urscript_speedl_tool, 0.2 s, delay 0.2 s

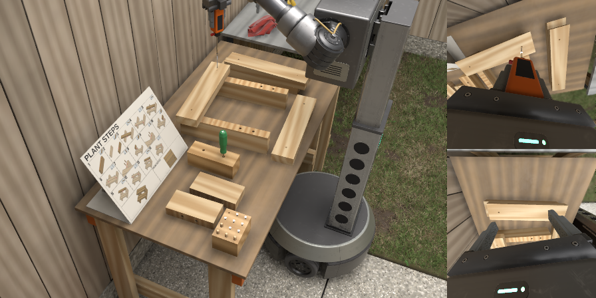R 210 1027 1924, 0 100 0, 98 0 -20, 106. L -27 979 1740, 0 100 0, 80 0 60, 42. Base. Camera 1338, 0 70 72, 100 0 0

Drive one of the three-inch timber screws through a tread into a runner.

speedl(in_tool([0.000, 0.000, 0.000, 0.00, 0.00, 0.00]), a=5) # right
rq_move(10) # right
speedl(in_tool([0.002, 0.003, 0.082, 0.00, 0.00, 0.00]), a=5) # left
rq_move(195) # left
set_base([0.000, 0.000, 0.00])
